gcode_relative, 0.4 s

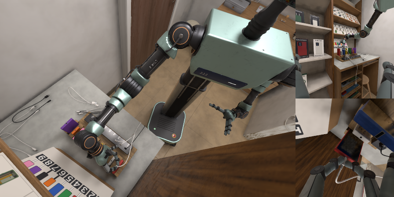R 614 -324 1049, 23 58 -78, -88 -21 -42, 46, tips 0 -9 145, 12 103 129, -12 5 143. L 165 170 1046, 56 -80 20, -81 -58 -5, 126, tips 0 96 132, 12 -103 128, -12 -103 128. Base. Camera 589 -260 1848, -44 -3 -90, -31 94 12

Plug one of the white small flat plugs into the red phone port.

T1 G91 G1 X0.4 Y0.3 Z-5.8 A0.0 B0.0 C0.0 S31.3
T2 G91 G1 X-0.3 Y0.0 Z0.1
